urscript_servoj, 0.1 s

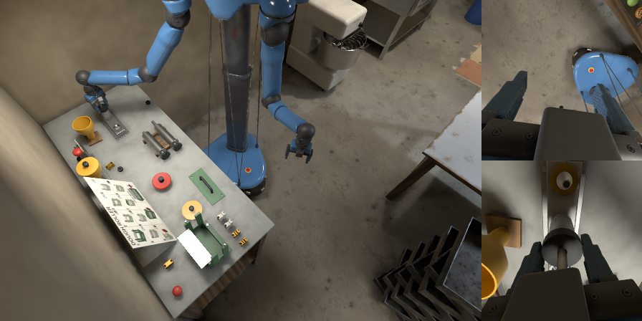R joints 67 28 70 0 -98 43, 288 -696 141, 0 0 -100, -94 33 0, 54. L joints 40 2 113 0 -115 -40, 351 441 174, 0 0 -100, 0 -100 0, 94. Torso joints 833. Base. Camera 1135 342 1380, -50 -12 -86, -26 97 1
servoj([1.1624, 0.4913, 1.2252, 0.0011, -1.7170, 0.7497]) # right
rq_move(110) # right
servoj([0.6941, 0.0341, 1.9772, 0.0002, -2.0105, -0.6934]) # left
rq_move(0) # left
set_torso([0.833])
set_base([0.000, 0.000, 0.0000])

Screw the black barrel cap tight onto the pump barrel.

servoj([1.1624, 0.4931, 1.2217, 0.0006, -1.7157, 0.7508]) # right
rq_move(145) # right
set_base([0.000, 0.000, 0.0002])
